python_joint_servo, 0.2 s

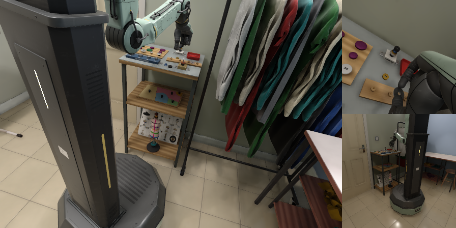R joints 0 -2 113 4 -75 -7, 555 34 898, 0 0 -100, 99 12 0, 9, tips 22 35 129, 24 74 131, 8 53 79, -13 51 70. Torso joints 732. Base. Camera -347 -454 1209, 71 37 -60, 54 -83 13
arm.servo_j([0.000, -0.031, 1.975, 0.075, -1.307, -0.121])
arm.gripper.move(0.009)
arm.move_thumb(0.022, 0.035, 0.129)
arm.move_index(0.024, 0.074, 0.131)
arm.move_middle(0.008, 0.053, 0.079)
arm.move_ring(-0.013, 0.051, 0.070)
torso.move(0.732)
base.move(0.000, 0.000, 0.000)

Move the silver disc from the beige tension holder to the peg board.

arm.servo_j([-0.010, 0.001, 1.886, 0.151, -1.263, -0.246])
arm.gripper.move(0.000)
arm.move_thumb(0.022, 0.038, 0.128)
arm.move_index(0.025, 0.068, 0.128)
arm.move_middle(0.008, 0.053, 0.080)
arm.move_ring(-0.013, 0.050, 0.071)
